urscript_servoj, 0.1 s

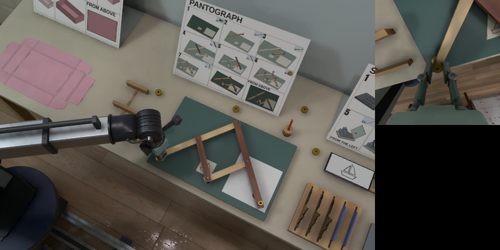R joints -34 90 143 142 0 -90 141, 667 418 63, 0 0 -100, 96 -29 0, 24. Torso joints 605. Base. Camera 997 123 1239, -23 33 -92, 88 47 -5
servoj([-0.5952, 1.5653, 0.143, 0.142, 0.0029, -1.5625, 2.4629])
rq_move(192)
set_torso([0.605])
set_base([0.000, 0.000, 0.0000])

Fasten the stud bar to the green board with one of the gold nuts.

servoj([-0.5929, 1.5653, 0.143, 0.142, 0.0041, -1.5644, 1.9213])
rq_move(152)
set_base([0.000, 0.000, 0.0002])
